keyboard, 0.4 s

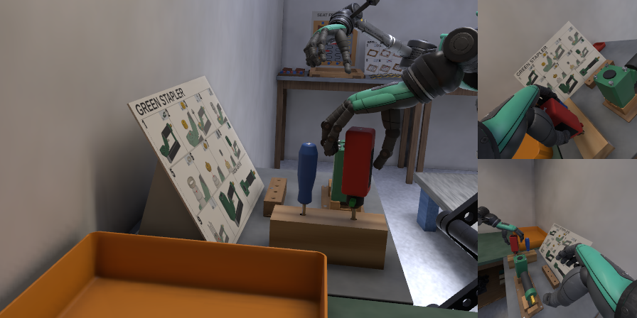R 233 90 1177, 8 78 -62, -83 -29 -48, 75, tips 15 2 124, 21 92 126, 4 91 126, -13 92 121, -27 90 109. L 194 201 752, -18 98 8, 89 20 -41, 61, tips 15 -9 124, 21 -84 125, 4 -85 125, -12 -86 122, -27 -87 109. Base. Camera 1186, 1 27 96, 100 -2 0

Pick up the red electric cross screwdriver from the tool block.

R> x1 L> d1 f14
